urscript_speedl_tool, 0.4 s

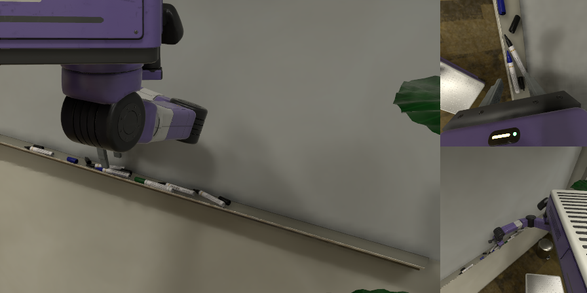R -315 633 1573, 9 98 20, 42 -22 88, 56. Camera 1548, 2 34 94, 100 -4 0

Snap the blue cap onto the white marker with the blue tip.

speedl(in_tool([0.006, 0.006, 0.071, 0.11, -0.01, -0.01]), a=5)
rq_move(213)
